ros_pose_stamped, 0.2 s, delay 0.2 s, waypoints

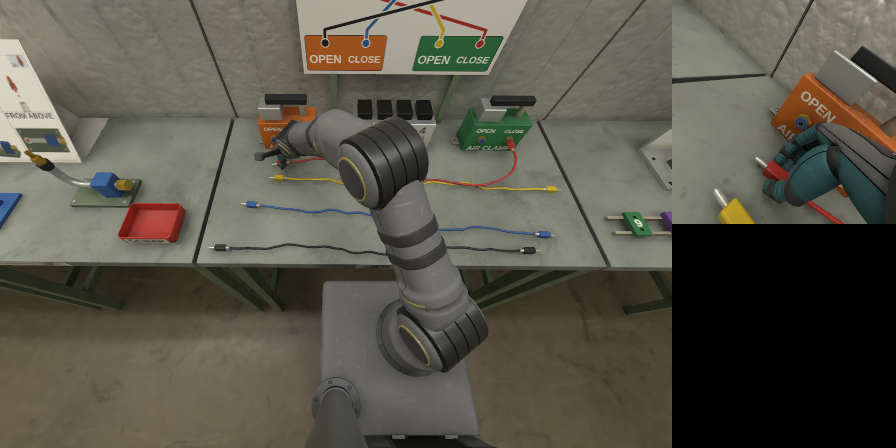R 531 318 15, -3 21 -98, 98 18 1, 21, tips 13 22 104, 18 55 106, 4 56 106. Base. Head 0 62. Camera 4 159 618, 47 0 -88, 0 -100 0
pose: {position: {x: 0.5309, y: 0.3182, z: 0.0145}, orientation: {x: -0.636, y: -0.765, z: -0.069, w: 0.079}}
gripper: {position: 0.0206}
thumb: {thumb_x: 0.0128, thumb_y: 0.0224, thumb_z: 0.1044}
index: {index_x: 0.0179, index_y: 0.0554, index_z: 0.1057}
middle: {middle_x: 0.0037, middle_y: 0.0559, middle_z: 0.1055}
base: {forward: 0.0000, left: 0.0000, turn_left: 0.000}
head: {pan: 0.001, tilt: 1.083}

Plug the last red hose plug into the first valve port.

pose: {position: {x: 0.5305, y: 0.3181, z: 0.0133}, orientation: {x: -0.641, y: -0.761, z: -0.065, w: 0.077}}
gripper: {position: 0.0000}
thumb: {thumb_x: 0.0159, thumb_y: 0.0553, thumb_z: 0.0901}
index: {index_x: 0.0169, index_y: 0.0322, index_z: 0.0953}
middle: {middle_x: 0.0037, middle_y: 0.0430, middle_z: 0.1000}
base: {forward: 0.0003, left: -0.0002, turn_left: 0.000}
head: {pan: 0.000, tilt: 1.082}
